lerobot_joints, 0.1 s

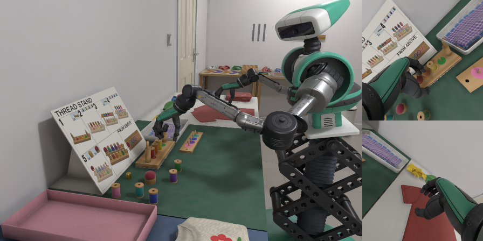R joints -9 48 16 144 28 -70 34, 451 -293 113, 27 -1 -96, 96 -5 27, 47, tips 14 16 124, 21 78 125, 4 78 125, -13 78 122, -28 80 110. L joints 54 50 -35 96 51 -71 18, 617 280 96, 1 0 -100, -99 17 -1, 43, tips 15 -18 125, 23 -76 125, 6 -76 125, -10 -40 66, -21 -39 60. Torso joints 185. Base. Camera 331 1307 496, 21 -93 -30, -97 -22 1
{"right_j1.pos": -9.0, "right_j2.pos": 47.8, "right_j3.pos": 15.9, "right_j4.pos": 143.6, "right_j5.pos": 28.2, "right_j6.pos": -70.5, "right_j7.pos": 34.0, "right_grip.pos": 49, "right_thumb_x.pos": 14.4, "right_thumb_y.pos": 15.8, "right_thumb_z.pos": 124.3, "right_index_x.pos": 20.8, "right_index_y.pos": 77.6, "right_index_z.pos": 125.1, "right_middle_x.pos": 4.2, "right_middle_y.pos": 77.9, "right_middle_z.pos": 125.1, "right_ring_x.pos": -12.5, "right_ring_y.pos": 78.1, "right_ring_z.pos": 121.9, "right_little_x.pos": -27.8, "right_little_y.pos": 79.6, "right_little_z.pos": 109.6, "left_j1.pos": 54.5, "left_j2.pos": 50.4, "left_j3.pos": -34.6, "left_j4.pos": 96.1, "left_j5.pos": 51.4, "left_j6.pos": -71.1, "left_j7.pos": 17.7, "left_grip.pos": 45, "left_thumb_x.pos": 14.6, "left_thumb_y.pos": -17.6, "left_thumb_z.pos": 124.5, "left_index_x.pos": 23.4, "left_index_y.pos": -75.8, "left_index_z.pos": 125.1, "left_middle_x.pos": 6.0, "left_middle_y.pos": -76.0, "left_middle_z.pos": 125.0, "left_ring_x.pos": -9.9, "left_ring_y.pos": -40.4, "left_ring_z.pos": 65.8, "left_little_x.pos": -21.4, "left_little_y.pos": -39.3, "left_little_z.pos": 59.9, "t1.pos": 185.2, "forward.pos": 0.0, "left.pos": 0.0, "turn_left.pos": 0.0}

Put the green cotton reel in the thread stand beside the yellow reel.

{"right_j1.pos": -9.0, "right_j2.pos": 47.8, "right_j3.pos": 15.9, "right_j4.pos": 143.6, "right_j5.pos": 28.2, "right_j6.pos": -70.5, "right_j7.pos": 34.0, "right_grip.pos": 49, "right_thumb_x.pos": 14.5, "right_thumb_y.pos": 15.6, "right_thumb_z.pos": 124.3, "right_index_x.pos": 20.8, "right_index_y.pos": 77.7, "right_index_z.pos": 125.1, "right_middle_x.pos": 4.2, "right_middle_y.pos": 77.9, "right_middle_z.pos": 125.0, "right_ring_x.pos": -12.5, "right_ring_y.pos": 78.7, "right_ring_z.pos": 121.9, "right_little_x.pos": -27.8, "right_little_y.pos": 79.4, "right_little_z.pos": 109.6, "left_j1.pos": 49.6, "left_j2.pos": 56.6, "left_j3.pos": -31.3, "left_j4.pos": 98.9, "left_j5.pos": 55.8, "left_j6.pos": -68.8, "left_j7.pos": 15.8, "left_grip.pos": 45, "left_thumb_x.pos": 14.7, "left_thumb_y.pos": -17.9, "left_thumb_z.pos": 124.5, "left_index_x.pos": 23.4, "left_index_y.pos": -75.9, "left_index_z.pos": 125.1, "left_middle_x.pos": 6.0, "left_middle_y.pos": -76.1, "left_middle_z.pos": 124.9, "left_ring_x.pos": -9.6, "left_ring_y.pos": -40.0, "left_ring_z.pos": 64.9, "left_little_x.pos": -21.1, "left_little_y.pos": -39.3, "left_little_z.pos": 60.0, "t1.pos": 185.1, "forward.pos": 0.0, "left.pos": 0.0, "turn_left.pos": 0.0}
